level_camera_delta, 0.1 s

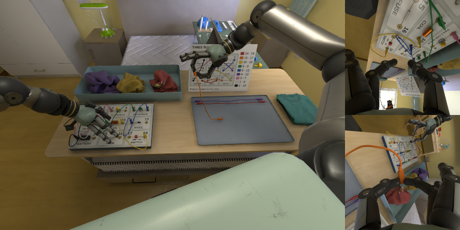R 95 373 498, -78 59 -23, -63 -75 20, 5, tips 0 -13 129, 23 82 143, 0 9 130, -23 82 143. L -288 508 332, 44 86 25, -49 0 87, 23, tips 0 21 145, 23 -101 130, 0 -19 147, -23 -103 129. Base. Head -19 54. Camera 684, 0 81 58, 100 0 0

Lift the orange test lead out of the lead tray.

R477458487469517509495t500503499i500501500m500495498r500500500 L500500500500500500499t500500500i500499499m500500500r500501500 B500500500 E500500
